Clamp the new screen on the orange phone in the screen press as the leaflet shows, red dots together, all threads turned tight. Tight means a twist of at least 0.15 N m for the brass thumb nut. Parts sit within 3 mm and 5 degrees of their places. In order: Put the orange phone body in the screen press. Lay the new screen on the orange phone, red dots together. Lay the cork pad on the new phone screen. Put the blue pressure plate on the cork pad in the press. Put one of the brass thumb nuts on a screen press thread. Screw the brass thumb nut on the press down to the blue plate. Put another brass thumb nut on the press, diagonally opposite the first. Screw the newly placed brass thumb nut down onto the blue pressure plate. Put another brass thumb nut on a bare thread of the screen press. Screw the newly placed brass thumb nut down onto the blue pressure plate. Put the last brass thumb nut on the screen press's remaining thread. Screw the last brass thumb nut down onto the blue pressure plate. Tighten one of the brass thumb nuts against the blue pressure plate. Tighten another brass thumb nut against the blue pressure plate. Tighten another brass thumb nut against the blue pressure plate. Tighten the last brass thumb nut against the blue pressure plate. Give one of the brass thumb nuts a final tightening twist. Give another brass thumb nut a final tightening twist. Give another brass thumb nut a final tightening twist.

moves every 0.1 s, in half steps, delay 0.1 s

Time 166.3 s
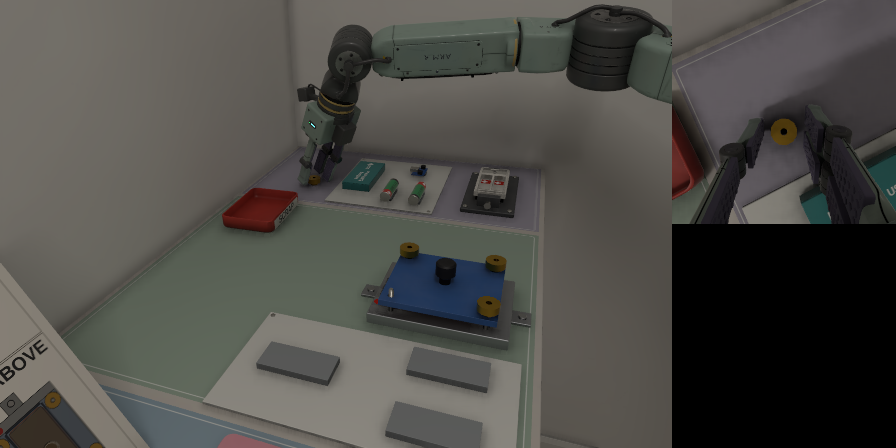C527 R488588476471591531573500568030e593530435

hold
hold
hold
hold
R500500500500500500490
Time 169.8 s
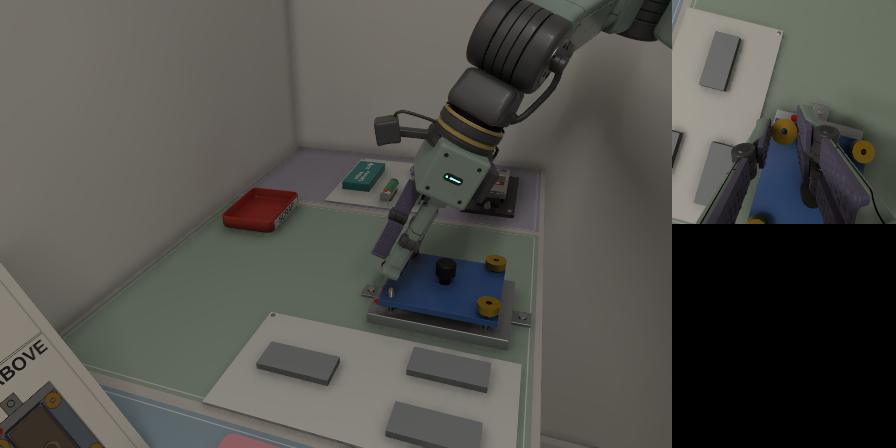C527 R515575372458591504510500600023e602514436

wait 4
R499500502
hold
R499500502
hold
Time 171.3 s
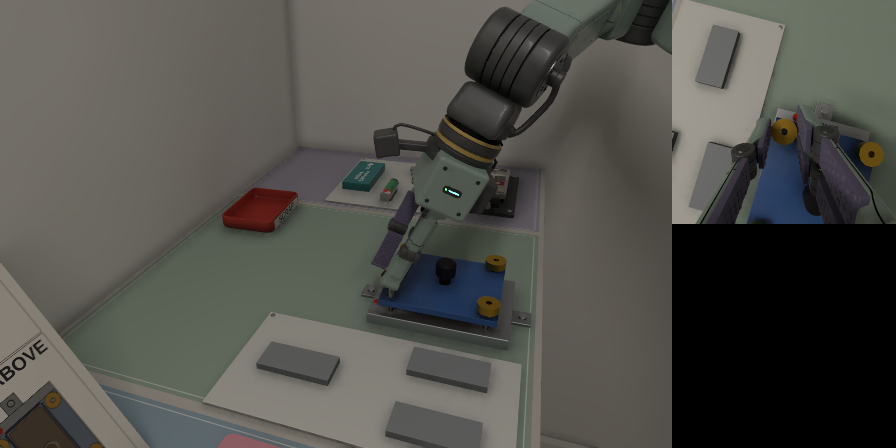C527 R515576372458591504510500600023e602515436

R500510500
R500510500
R500506500
R500504500
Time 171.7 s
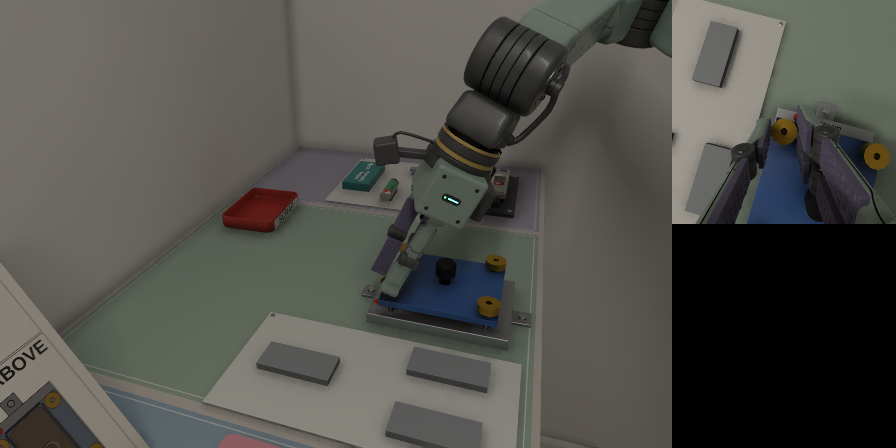C527 R515578372458591504510500600023e601516436

R500500500
hold
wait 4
R500500500500500500510
hold
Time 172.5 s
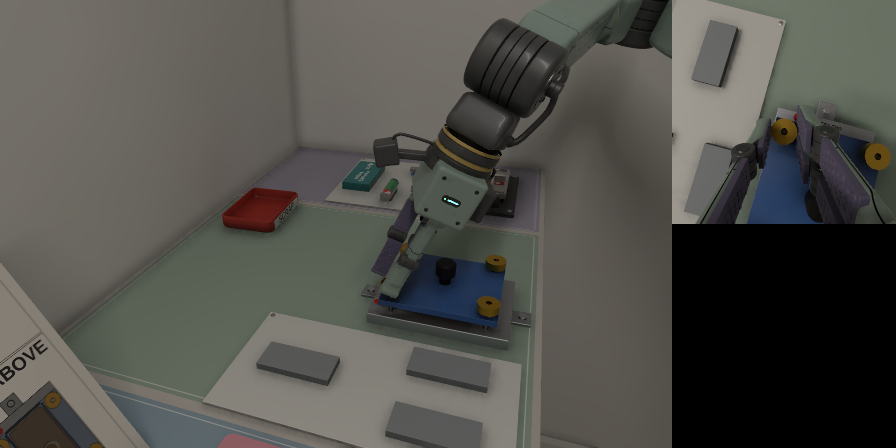C527 R515578372458591504510500600023e601516436

hold
hold
hold
R500500500500496494500
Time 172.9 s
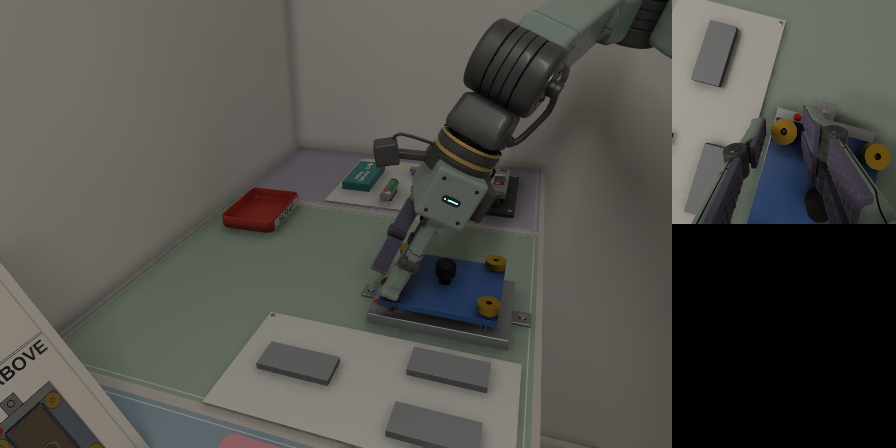C527 R515578372458591504510500600033e601516436

R498502501501492482500
R498504501502488473500
R498506499503486470500
R498506499501486469500
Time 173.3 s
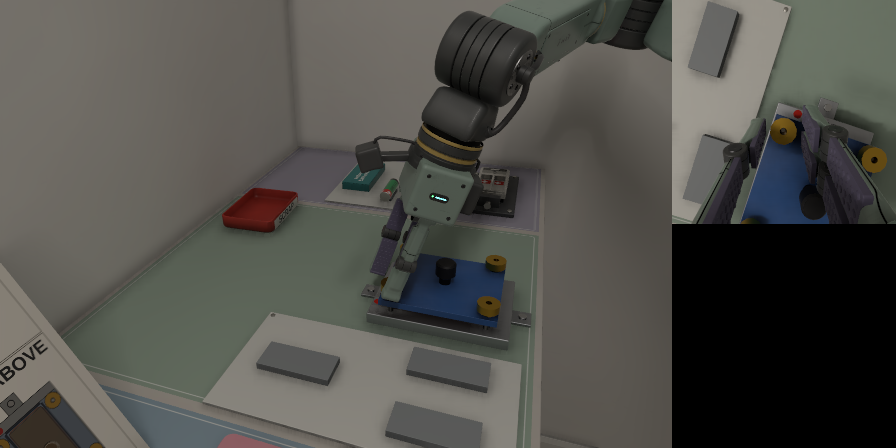C527 R514579372474597503502498600033e596516433

R498504501501486469500
R498504501499486468500
R498504499498486472500
R500504500500462479500
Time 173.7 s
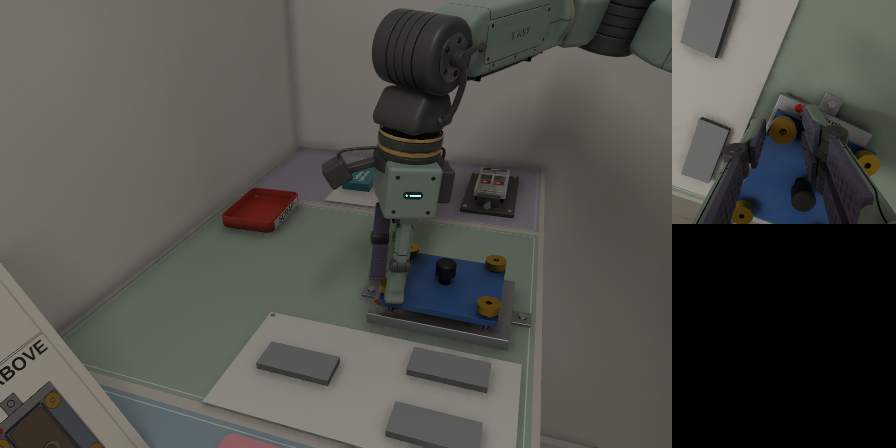C527 R514580372494600500492499600033e590517429

R500502500503424490500
R500500500501400498500
R500500500499390502500
R500500500499392502500
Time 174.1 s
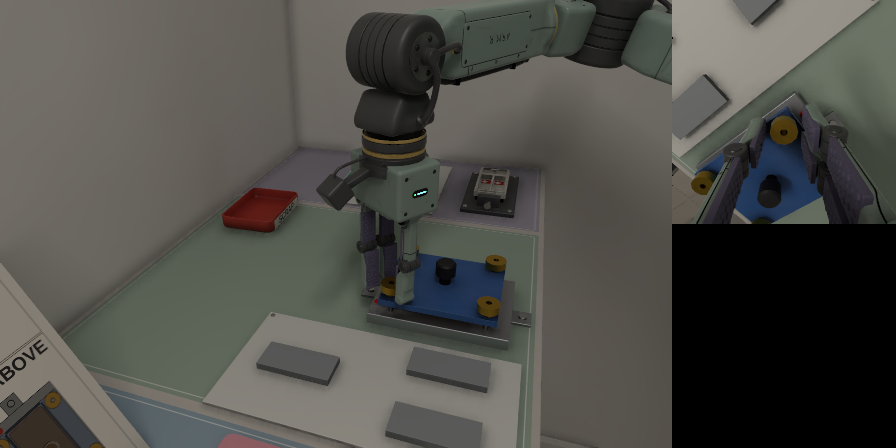C527 R514580373500600500432500574033e586521427

R500500500500388500500
R500500500500390500500
R500500500500392500500
R500500500500390500500
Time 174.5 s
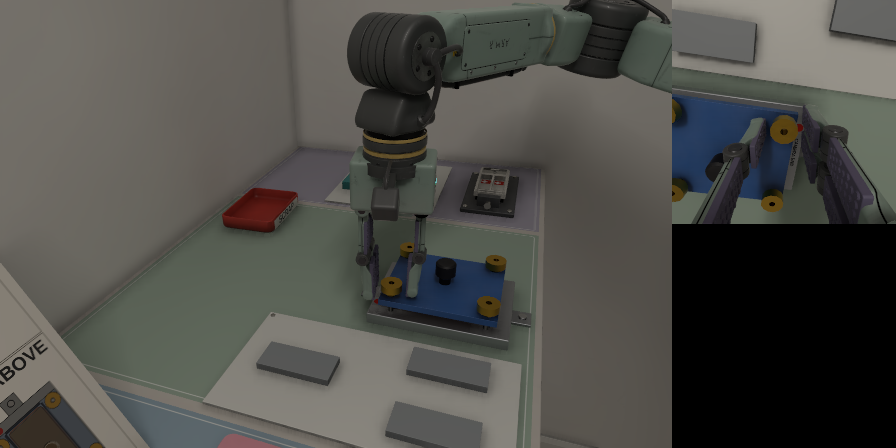C527 R514580373500600500401500511033e585524428

R500500500500392500500
R500500500500390500500
R498500499500390500500
R500500500500390500500
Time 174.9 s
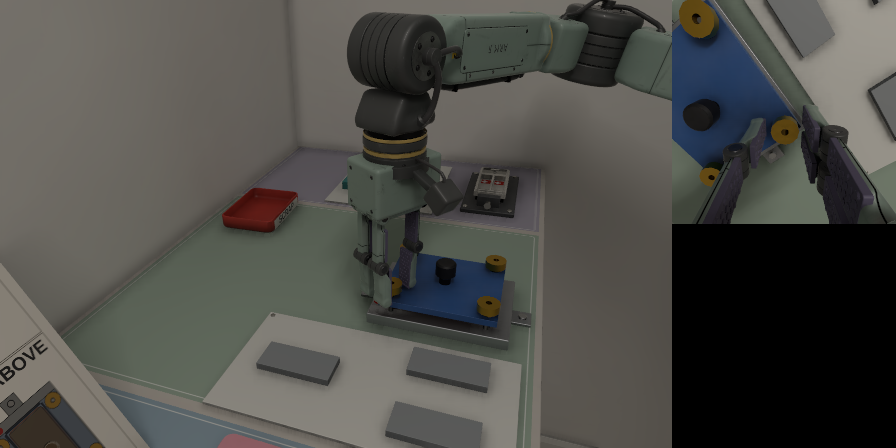C527 R514580373500600500429500429033e585528428

R500500500500388500500
R500500500500388500500
R500500500500390500487
R500500500500418500500
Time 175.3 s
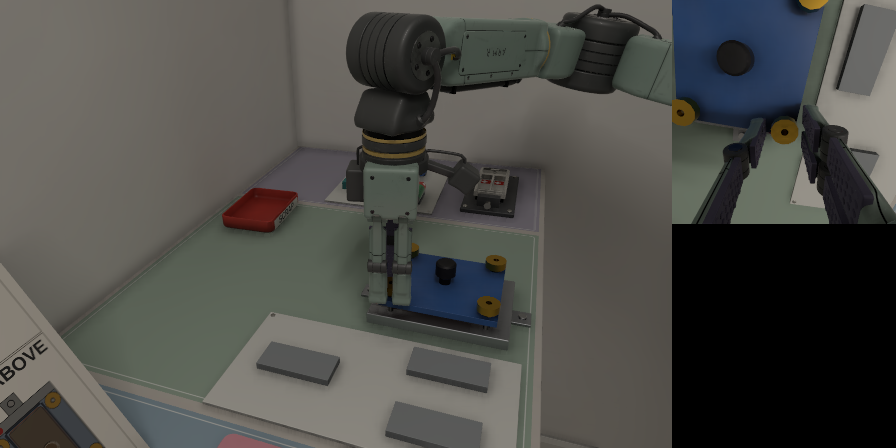C527 R514580372500600500502500400033e584530428

R500500500500460500500
hold
hold
R500500500500532500500
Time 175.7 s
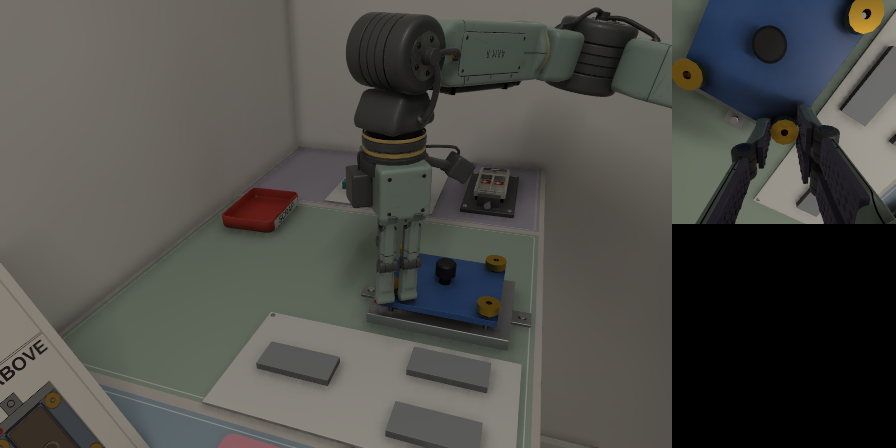C527 R514580372500600500520500402023e584531428

R500500500500580500496
R500500500500614500500
R500500500500624500500e502492501
R500500500502622501500
